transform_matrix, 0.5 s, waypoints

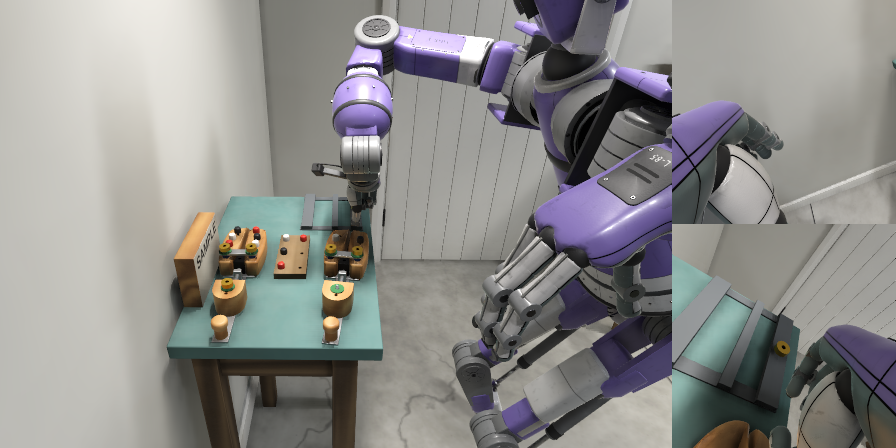R 398 -172 50, 0 0 -100, -16 -99 0, 17, tips 17 24 106, 17 70 108, 7 43 74, -10 41 66. L 269 441 332, 0 0 -100, -98 -18 0, 96, tips 15 12 123, 21 -106 124, 4 -106 125, -13 -107 122. Base. Camera 438 709 573, 1 -85 -52, -100 -1 0
right matrix: 0.988 -0.157 0.000 0.398 -0.157 -0.988 0.005 -0.172 -0.001 -0.005 -1.000 0.050; gripper: 0.017; thumb: 0.017 0.024 0.106; index: 0.017 0.070 0.108; middle: 0.007 0.043 0.074; ring: -0.010 0.041 0.066
left matrix: 0.176 -0.984 -0.004 0.269 -0.984 -0.176 -0.001 0.441 0.000 0.004 -1.000 0.332; gripper: 0.096; thumb: 0.015 0.012 0.123; index: 0.021 -0.106 0.124; middle: 0.004 -0.106 0.125; ring: -0.013 -0.107 0.122
base: 0.000 0.000 0.000

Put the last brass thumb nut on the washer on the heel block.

right matrix: 0.927 0.376 -0.001 0.397 0.376 -0.927 0.003 -0.279 0.000 -0.004 -1.000 0.026
left matrix: 0.177 -0.984 -0.005 0.269 -0.984 -0.177 0.000 0.441 -0.001 0.005 -1.000 0.332
